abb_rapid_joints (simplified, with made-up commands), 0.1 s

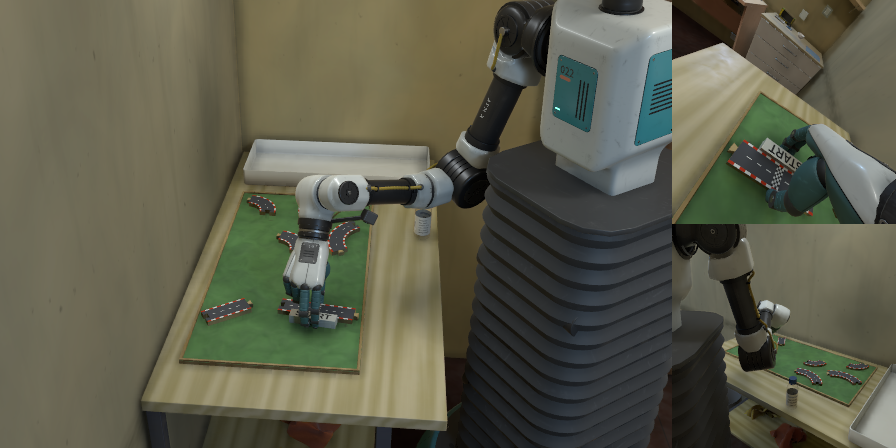R joints 8 12 101 39 -79 -45, 449 -215 709, 0 0 -100, 67 74 0, 53, tips 16 12 124, 23 81 125, 6 81 126, -10 40 58, -21 40 53. Torso joints 313. Base. Camera 1021 837 1636, -43 -74 -52, -86 50 1
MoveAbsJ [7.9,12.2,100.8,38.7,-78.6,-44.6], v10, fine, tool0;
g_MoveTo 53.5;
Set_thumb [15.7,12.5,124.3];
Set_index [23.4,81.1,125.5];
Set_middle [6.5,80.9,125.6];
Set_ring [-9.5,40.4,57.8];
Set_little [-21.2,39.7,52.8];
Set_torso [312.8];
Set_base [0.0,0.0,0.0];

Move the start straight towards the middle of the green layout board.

MoveAbsJ [8.0,13.2,103.7,39.6,-80.9,-43.6], v150, fine, tool0;
g_MoveTo 38.9;
Set_thumb [16.6,31.8,121.5];
Set_index [23.4,71.1,124.5];
Set_middle [6.2,69.6,123.5];
Set_ring [-9.7,40.7,57.2];
Set_little [-21.2,40.7,51.8];
